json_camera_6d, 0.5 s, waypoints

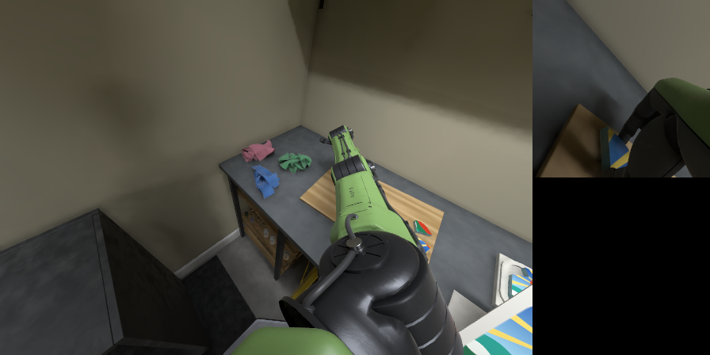R 394 -55 870, 16 83 54, 77 -44 45, 17, tips 15 24 124, 15 68 125, 7 44 70, -10 40 62. Base. Head -40 45. Camera 612, 0 -71 -71
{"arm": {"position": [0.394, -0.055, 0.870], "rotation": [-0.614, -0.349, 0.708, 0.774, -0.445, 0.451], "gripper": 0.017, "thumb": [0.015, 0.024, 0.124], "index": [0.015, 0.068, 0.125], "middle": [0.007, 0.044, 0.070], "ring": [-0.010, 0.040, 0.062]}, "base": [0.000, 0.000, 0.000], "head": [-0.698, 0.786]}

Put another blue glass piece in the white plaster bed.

{"arm": {"position": [0.393, -0.069, 0.856], "rotation": [-0.608, -0.336, 0.719, 0.777, -0.439, 0.451], "gripper": 0.002, "thumb": [0.016, 0.035, 0.122], "index": [0.017, 0.057, 0.123], "middle": [0.007, 0.044, 0.065], "ring": [-0.010, 0.041, 0.058]}, "base": [0.000, 0.000, 0.000], "head": [-0.695, 0.786]}
